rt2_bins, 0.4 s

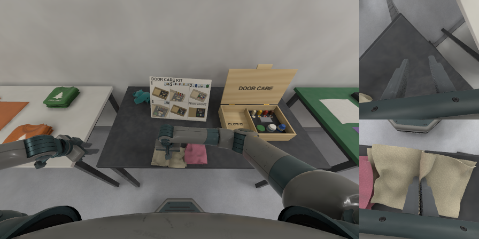R 435 63 14, 0 1 -100, 7 100 1, 3. L 425 464 141, 42 0 -91, 53 82 24, 42. Base. Head 0 52. Camera 129 3 770, 62 0 -79, 0 -100 0

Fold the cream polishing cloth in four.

0 128 121 151 127 128 128 248 128 128 128 128 128 128 172 128 128 128 128 128
